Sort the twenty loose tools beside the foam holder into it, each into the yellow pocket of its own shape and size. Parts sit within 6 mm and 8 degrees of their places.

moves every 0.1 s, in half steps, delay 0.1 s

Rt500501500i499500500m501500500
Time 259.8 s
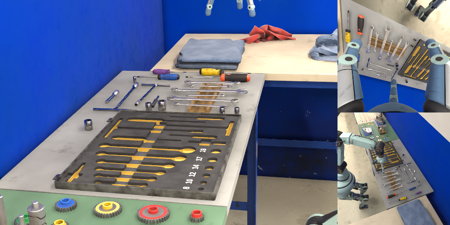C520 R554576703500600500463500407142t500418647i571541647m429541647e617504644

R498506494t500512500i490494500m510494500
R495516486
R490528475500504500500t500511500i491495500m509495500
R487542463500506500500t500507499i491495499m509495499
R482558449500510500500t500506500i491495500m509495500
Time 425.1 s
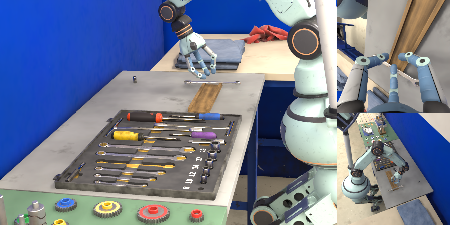C520 R534634731547587488420548536025t500479646i517510646m483510646e556521696

R532510561487476492500
R520512540493484493500
R508510519498492497500
hold
R500500500
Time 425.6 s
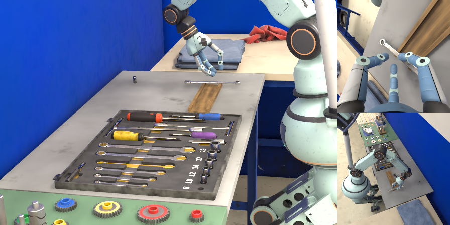C520 R541637743553584488418554518025t500479646i517510646m483510646e554526705

hold
R500502500
R500512500
R499522498
R499530498
R500534500
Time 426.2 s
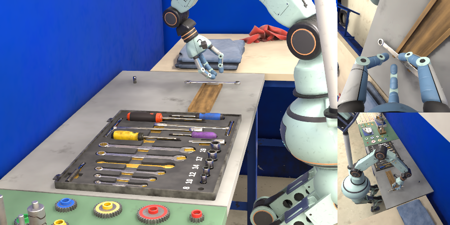C520 R541640743553584489418554518025t500479646i517510646m483510646e553528705

R502530499
R500522500t500504500i497498500m504497500
R500512500
R500506500t500504500i497498500
Rt500504500i496498500m505497500
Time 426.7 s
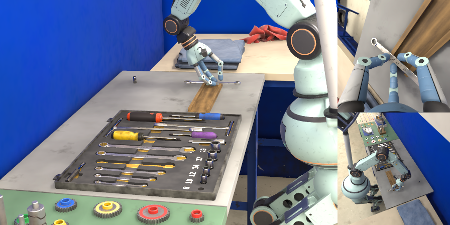C520 R541646743553584489418554518019t500482646i515509646m485508647e551531707

Rt500504500i499499500m501500500
Rt500499500m502500499
Rt500502499i495498498m506498497
R500498500t500505497i491495495m510495495
R500484500t500507496i489494494m511494494
R498468497500498500500t500505497
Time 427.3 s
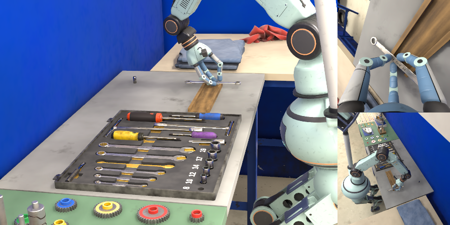C520 R541646743553584489418554518014t500487645i515507646m487506646e551531707

R491452477500492500500
R481446450500482500500t500501500
R465456417500462500500
R456474392499444498500
R452488376499436498500
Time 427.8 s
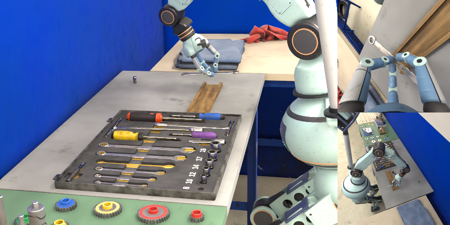C520 R537635732554584497416554505009t500491643i514505645m487504645e554523697

R452496376499436498500
R454498379499436498500
R453500377500434500500
R452500376500434500500
R454500379499436498500
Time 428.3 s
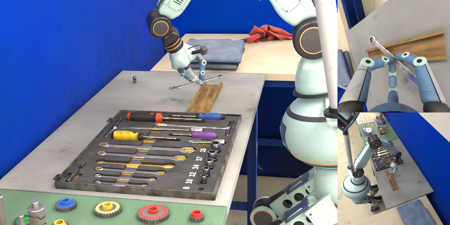C520 R523633699546583531430556455009t500491643i514505645m487504645e553518674

R454500379499434498500
R454500379500434500500
R456500378500436500500
R454500376500434500500
R454502379498434501500
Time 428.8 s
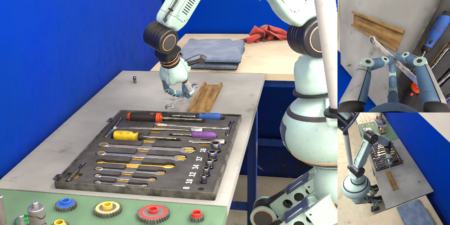C520 R510633666520582553470557424009t500491643i514505645m487504645e552519656

R455500381498434501500
R454500379500432500500i490498496
R455500381500434500500
R453500382500434500500
R453500382500434500500
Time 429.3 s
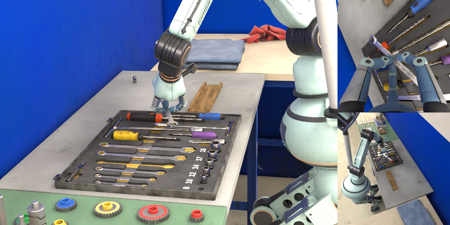C520 R496633633485582556520558421009t500491643i514505645m487504645e553522640

R454500383498434501500
R453502385498434501500
R450502384499432503500
R451506386499432503500m510498495
R456514397498438501500
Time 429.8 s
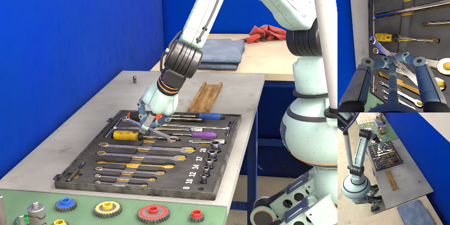C520 R483633600455581537563558448009t500491643i514505646m487504645e553527628

R461522415498446501500
R473528446498460501500
R484528472498474501500m510499496
R493518493
hold
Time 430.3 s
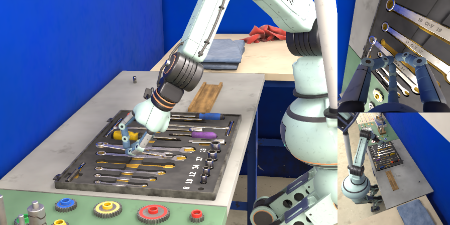C520 R474639579443581514578559480009t500491643i514505646m488504645e551533623

hold
R498500501500500500500m510498495
R498500501
R499502503
R499508503498498494500
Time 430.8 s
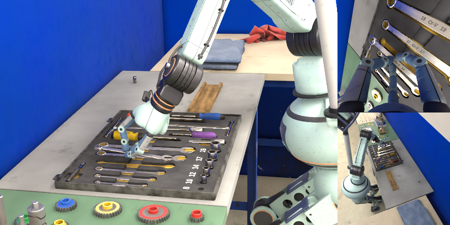C520 R474640579442581514578559481009t500491643i514505646m488504645e551533623

R498516501496496491500
R498518501495498489500
R500518500496498491500m510498496
R500516500498498494500
R500514500i492498497m507499497
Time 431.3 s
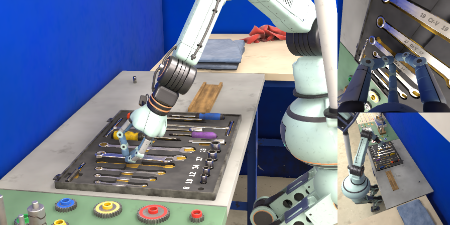C520 R474644580448585510583553481009t500491643i514505646m488504645e549534624

R500510500i497499499m503499499
R500506500t500499500i501501500m499500500
Rt500496500i503502500m497502500
hold
hold
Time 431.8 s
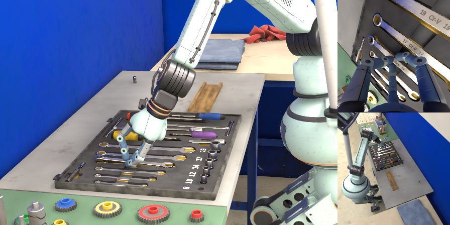C520 R474646579449585510583552481011t500490643i515505645m486504646e548535623

Ri503502501
Ri503503501m499501500
hold
Ri504503502
Rt500498504i498502502m504501501
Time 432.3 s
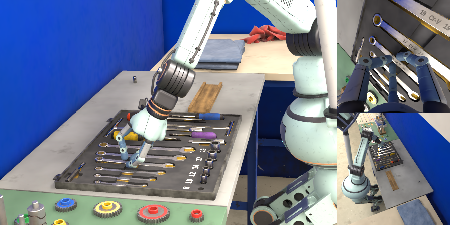C520 R474646579449585510583552481016t500487643i517507645m484506646e548536623

hold
Rt500499503i495500500
Rt500502501i494499500m500502500
Rt500502499i496499498m503499498
Rt500505497i492497496m507497496
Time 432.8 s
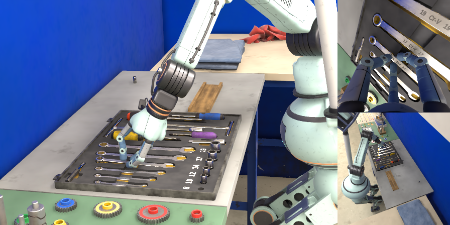C520 R474646579449585510583552481015t500486647i515507647m486507647e548535623

Rt500507496i489495494m512494494
R503500501t500507497i490495495m511494495
R504498499t500505498
R502498499t500499500i494499497m506498497
R500500500t500491503i500503500m499503500
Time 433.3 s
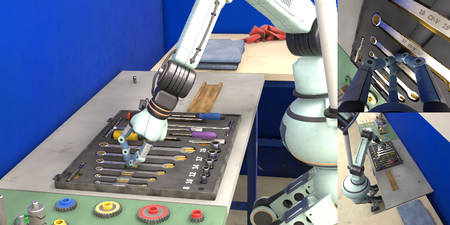C520 R474646579449585510583552481004t500494643i512504645m489504645e548535623

Rt500487503i505506501m494506501
Rt500488503i506506502m493507502
Ri506505502
Ri503502501m497502501
R500498500
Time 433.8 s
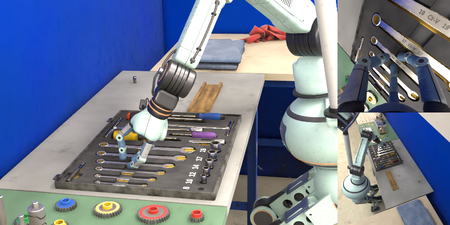C520 R474646579449585510583552481022t500481646i516509646m484509646e548535623

R500486500
R499472503t500501500i499500500m501500500
R499456523499502498500t500504499i495497498m505497498
R498450550496504498500t500501500i499500500m501500500
R495458585492510496500t500504499i496498498m504497498
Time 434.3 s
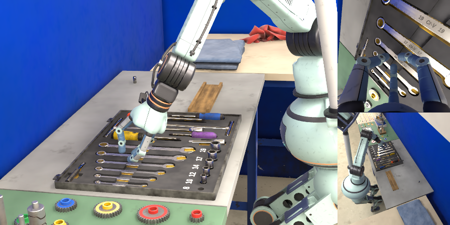C520 R474640581449586510583552481022t500481647i516509646m484509646e550532626

R493474611490516492500t500500501i501501501m499501501
R492488624489518491500
R492498627489518491500
R492500627490520490500t500499500
R493500628490520490500
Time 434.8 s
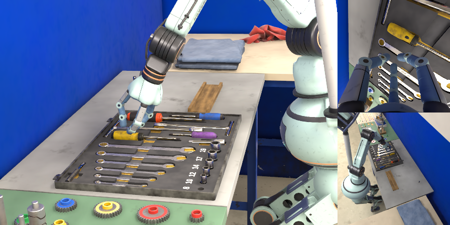C520 R473634610456589508583544465020t500482647i515509646m485509647e552521644

R493500628492520491500
R492498627492520491500
R493498625492520491500
R492500627492520491500
R492500624493520490500
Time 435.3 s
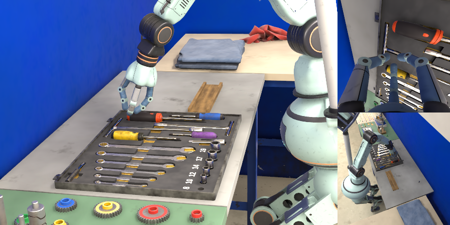C520 R471634646465594506578532446020t500482647i516509647m485509647e554517660

R492500627493520490500
R493500628493520490500
R493500628493520490500
R492500627493520490500
R492500624496522491500
